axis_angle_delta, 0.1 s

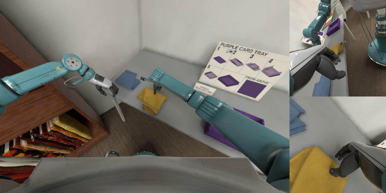R 565 -88 44, -13 7 -99, 86 -49 -15, 42, tips 15 19 124, 21 75 125, 4 76 125. L 452 203 153, 0 0 -100, 3 100 0, 35, tips 15 -22 125, 21 -72 126, 4 -72 125. Base. Head 0 55. Camera 124 0 601, 57 0 -82, 0 -100 0

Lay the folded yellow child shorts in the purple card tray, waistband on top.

right position: 0.0 -0.1 -1.0; rotation: 0.49 -0.65 -0.58 0.2; gripper: 3.8; thumb: 0.0 -0.1 0.0; index: 0.0 0.0 0.1; middle: 0.0 -0.1 0.0
left position: 0.0 0.0 0.0; thumb: 0.0 0.0 0.0; index: 0.0 0.0 0.0; middle: 0.0 -0.1 0.0
base: 0.0 0.0 0.0
